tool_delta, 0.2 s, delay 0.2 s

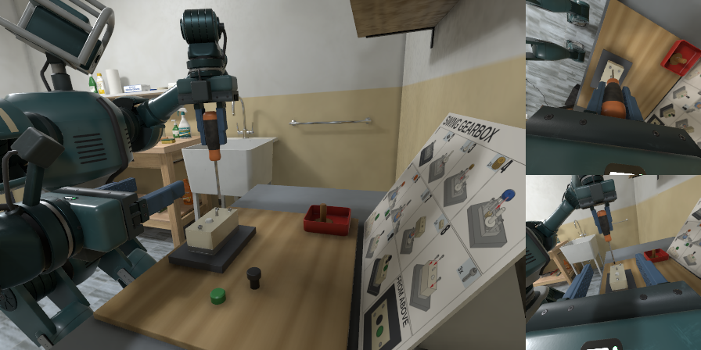R -164 108 356, 36 0 93, 93 0 -36, 76. L -107 69 559, 0 100 1, 98 0 -18, 29. Base. Camera 1159, -2 26 96, 100 6 0

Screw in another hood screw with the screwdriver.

R500500500 L498505500503500398472 B500500500
